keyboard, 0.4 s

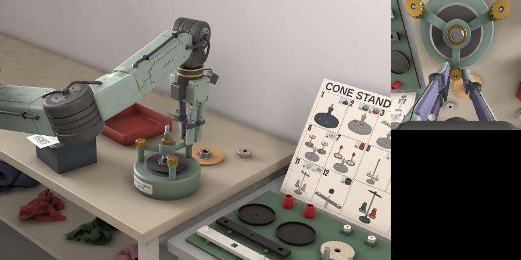R -2 657 1414, 0 100 0, -69 0 73, 23. Base. Camera 1571, 1 42 91, 100 -2 0

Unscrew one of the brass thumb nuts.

> e9 z12
